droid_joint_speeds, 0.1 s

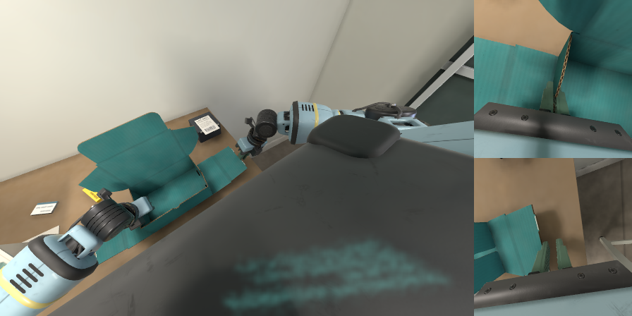R joints 59 66 -63 112 68 -59 47, 443 -299 46, 25 28 -93, -3 -96 -29, 14. L joints 66 35 -77 109 32 -76 73, 473 114 22, 43 -10 -90, -3 -99 10, 2. Torso joints 475. Base. Camera 126 -44 586, 48 -35 -80, -59 -81 0

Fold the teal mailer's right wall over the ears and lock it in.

[-0.01, 0.13, 0.21, 0.04, 0.71, 0.22, -0.36, 0.86, 0.00, 0.00, 0.00, 0.00, 0.00, 0.00, 0.00, 1.00, 0.000, 0.000, 0.000, 0.00]
